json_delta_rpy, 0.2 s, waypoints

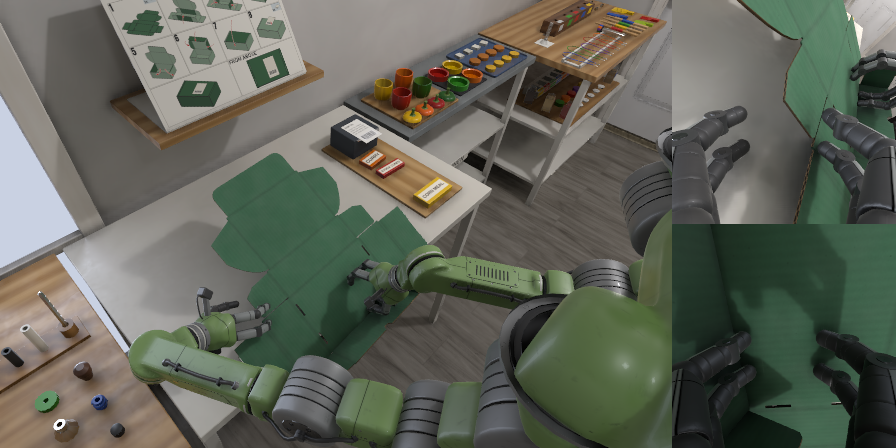R 479 -45 823, 54 0 -84, 84 3 54, 60, tips 19 -38 147, 18 38 147, -18 37 146, -18 -37 146. L 599 210 861, 14 -83 -54, -83 -39 39, 70, tips 19 43 147, 18 -43 147, -18 -43 146, -18 43 146. Base. Camera 114 461 1703, 47 -50 -72, -71 -71 3

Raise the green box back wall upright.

{"right": {"position": {"x": 2.1, "y": -0.8, "z": -8.4}, "rotation": {"roll": 0.6, "pitch": 0.5, "yaw": 0.1}, "thumb": {"thumb_x": 0.0, "thumb_y": 0.2, "thumb_z": 0.0}, "index": {"index_x": 0.0, "index_y": -0.1, "index_z": 0.1}, "middle": {"middle_x": 0.0, "middle_y": 0.8, "middle_z": 0.0}, "ring": {"ring_x": 0.0, "ring_y": -5.6, "ring_z": 1.6}}, "left": {"position": {"x": 8.6, "y": -64.5, "z": -1.0}, "rotation": {"roll": 0.1, "pitch": -0.4, "yaw": -0.4}, "thumb": {"thumb_x": 0.0, "thumb_y": -0.1, "thumb_z": 0.0}, "index": {"index_x": 0.0, "index_y": 0.1, "index_z": 0.0}, "middle": {"middle_x": 0.0, "middle_y": -0.7, "middle_z": 0.0}, "ring": {"ring_x": 0.0, "ring_y": -0.3, "ring_z": 0.0}}, "base": {"forward": 0.0, "left": 0.5, "turn_left": 0.0}}
